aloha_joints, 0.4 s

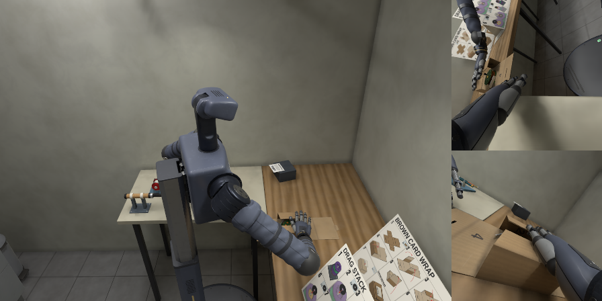R joints 47 28 -102 76 42 12 19, 455 31 -5, 10 47 -87, 43 77 47, 30, tips 56 104 75, 27 144 96, 4 154 100, -17 145 98, -40 123 85. L joints -48 44 -10 122 36 -30 -52, 211 251 -9, 23 19 -95, -38 92 9, 30, tips 56 -104 74, 27 -144 97, 4 -153 102, -17 -145 97, -40 -123 85. Torso joints 837. Base. Camera -97 -982 1192, 18 83 -52, 97 -25 -6
[-0.832, 0.777, -0.181, 2.124, 0.627, -0.524, -0.904, 0.31, 0.056, -0.104, 0.074, 0.027, -0.144, 0.097, 0.004, -0.153, 0.102, -0.017, -0.145, 0.097, -0.040, -0.123, 0.085, 0.817, 0.481, -1.777, 1.329, 0.728, 0.206, 0.323, 0.32, 0.056, 0.104, 0.075, 0.027, 0.144, 0.096, 0.004, 0.154, 0.100, -0.017, 0.145, 0.098, -0.040, 0.123, 0.085, 0.837, 0.000, 0.000, 0.000]

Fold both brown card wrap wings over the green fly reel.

[-0.818, 0.755, -0.199, 2.111, 0.607, -0.529, -0.911, 0.31, 0.056, -0.104, 0.074, 0.027, -0.144, 0.097, 0.004, -0.153, 0.102, -0.017, -0.145, 0.097, -0.040, -0.123, 0.085, 0.811, 0.472, -1.785, 1.305, 0.726, 0.222, 0.326, 0.27, 0.053, 0.105, 0.075, 0.028, 0.142, 0.098, 0.004, 0.150, 0.105, -0.018, 0.145, 0.098, -0.040, 0.123, 0.085, 0.836, 0.000, 0.000, 0.000]
